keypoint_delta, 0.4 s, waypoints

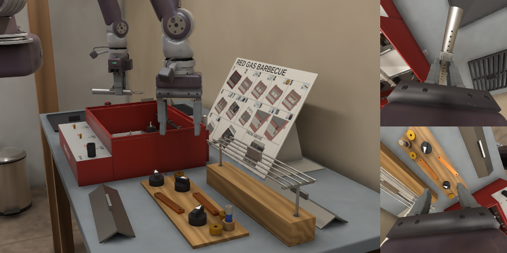R -26 261 921, -1 100 0, -100 -1 9, 64. L -255 295 1545, -1 100 0, 17 0 99, 21. Base. Camera 439, 0 27 96, 100 2 0

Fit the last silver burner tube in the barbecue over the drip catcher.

R500500499 L539492397490499476512499518 B500500500
